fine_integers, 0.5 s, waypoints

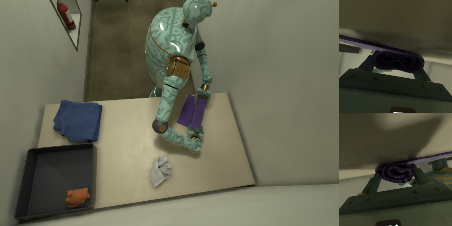R 266 -353 23, 8 86 -50, -100 9 1, 79. L 291 -161 22, -9 -89 -45, 100 -10 1, 83. Base. Camera 20 -831 1186, 3 43 -90, 99 14 10
26589,-35258,2264,-14936,16441,8706,7882,29105,-16122,2180,16323,14735,-10030,8311,0,0,0

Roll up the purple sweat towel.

26624,-35292,2302,-14937,16441,8705,6613,29130,-16139,2143,16322,14735,-10030,7285,-3,1,3
